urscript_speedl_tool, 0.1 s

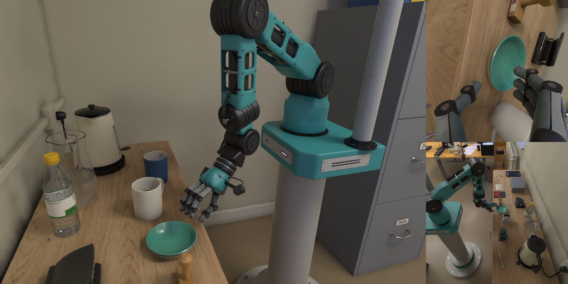R -39 432 592, -52 71 -48, -53 -71 -47, 45, tips 0 -30 122, 19 30 123, 0 30 123, -19 30 123. Camera 489, 0 37 93, 100 -1 0

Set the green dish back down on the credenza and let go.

speedl(in_tool([-0.001, 0.081, -0.168, 0.09, 0.00, 0.00]), a=5)
rq_move(92)
set_thumb([0.000, -0.033, 0.000])
set_index([0.000, 0.034, 0.000])
set_middle([0.000, 0.034, 0.000])
set_ring([0.000, 0.035, 0.000])
